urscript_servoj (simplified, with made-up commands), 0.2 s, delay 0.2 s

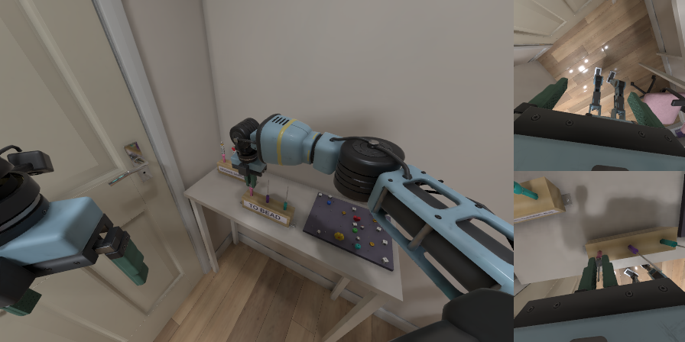R joints 117 10 -96 50 -92 85 -97, 665 -124 923, 8 -7 -99, -68 -73 0, 11. L joints 154 44 -99 130 123 -87 83, 329 160 1097, 0 0 -100, 0 -100 0, 110. Torso joints 414. Base. Camera 194 -22 1336, 78 -20 -60, -25 -97 0
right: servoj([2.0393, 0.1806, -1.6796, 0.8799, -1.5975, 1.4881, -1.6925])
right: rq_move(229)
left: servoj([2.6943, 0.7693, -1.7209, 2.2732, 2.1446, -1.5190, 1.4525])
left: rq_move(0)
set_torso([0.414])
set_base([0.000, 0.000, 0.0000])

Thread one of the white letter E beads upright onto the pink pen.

right: rq_move(194)
